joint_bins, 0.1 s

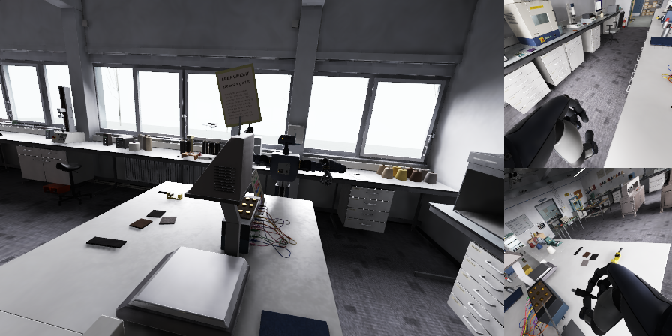R joints 136 77 -64 117 -97 109 -61, 390 -374 508, 75 42 -51, 43 -90 -10, 1, tips 18 35 106, 20 57 108, 6 45 63, -10 43 56, -22 42 51. L joints 124 88 -101 130 -108 84 -78, 459 362 223, 30 -37 -88, -64 -76 10, 7, tips 18 -31 106, 18 -63 108, 7 -44 74, -10 -40 66, -22 -39 59. Torso joints 719. Base. Camera 2239 81 761, -95 -19 -25, -21 98 7

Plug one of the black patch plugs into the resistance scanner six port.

129 125 130 125 125 127 130 0 128 126 129 127 129 128 128 128 128 128 128 128 128 128 128 128 128 128 128 128 128 128 19 128 128 128 128 128 128 128 128 128 128 128 128 128 128 128 128 128 128 128
